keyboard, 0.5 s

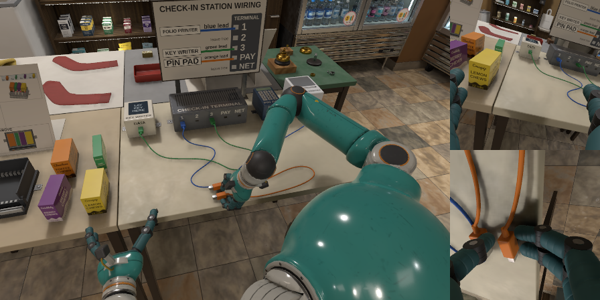R 23 711 552, -34 91 24, 22 32 -92, 25, tips 0 -43 145, 12 -3 138, -12 1 142. L -223 582 374, -24 11 96, 94 -21 26, 126, tips 0 75 145, 12 -74 147, -12 -74 147. Base. Camera 721, 2 67 74, 100 -3 0

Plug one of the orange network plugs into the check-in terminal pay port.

R> x25 thumb 0 25 2 index 0 -6 -6 middle 0 -4 -3
